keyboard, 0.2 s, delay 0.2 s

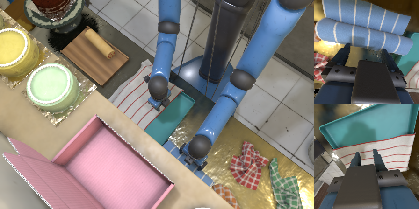R -47 1151 398, 0 100 0, -69 0 -73, 40. L 84 1186 154, -9 99 -9, -72 0 69, 94. Base. Camera 2078, -5 94 33, 100 5 0

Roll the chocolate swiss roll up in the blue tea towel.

L> d2 f24 w2
